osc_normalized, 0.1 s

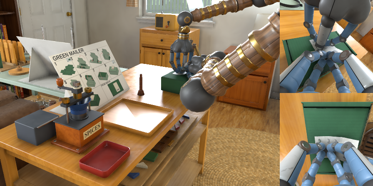R 688 -386 98, 3 0 -100, -65 76 -2, 13, tips 0 -18 179, 14 1 177, 0 15 177, -17 0 179. L 619 -352 109, 65 -61 -45, -3 -61 79, 2, tips 0 11 179, 11 1 179, 0 -11 178, -11 1 179. Base. Camera 166 997 537, 46 -81 -37, -87 -50 0

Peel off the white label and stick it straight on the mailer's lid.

[0.000, 0.000, 0.000, 0.000, 0.000, 0.000, 0.83, 0.000, 0.000, 0.000, 0.000, 0.000, 0.000, 0.000, 0.008, 0.001, 0.000, 0.000, 0.000, 0.000, 0.000, 0.000, 0.000, 0.000, 0.000, 1.00, 0.000, 0.000, 0.000, 0.000, 0.000, 0.000, 0.000, 0.000, 0.000, 0.000, 0.000, 0.000, 0.000, 0.000, 0.000]
